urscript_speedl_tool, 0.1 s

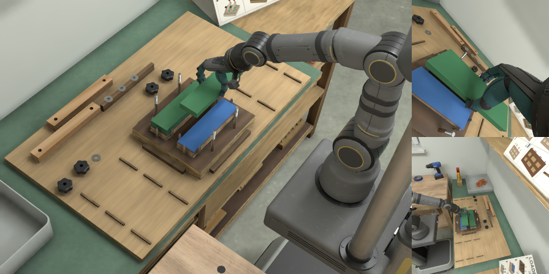R 84 1144 1097, -1 100 1, -80 -1 60, 50, tips 13 7 105, 17 69 105, 3 70 105. Base. Camera 1326, 5 78 63, 100 -6 0

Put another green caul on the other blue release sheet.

speedl(in_tool([0.057, -0.039, 0.153, -0.02, 0.03, 0.00]), a=5)
rq_move(144)
set_thumb([0.000, 0.000, 0.000])
set_index([0.000, 0.000, 0.000])
set_middle([0.000, 0.000, 0.000])
set_base([0.000, 0.000, 0.00])
